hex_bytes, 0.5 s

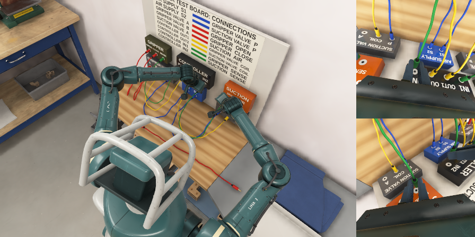R 206 893 739, 1 75 67, -64 -51 57, 13. L 95 895 839, 33 86 38, -74 -1 67, 13. Base. Camera 1105, -1 81 59, 100 1 0

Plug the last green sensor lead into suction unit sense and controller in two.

76D793870827828827FF274E86088581485D7F8FFF800800800
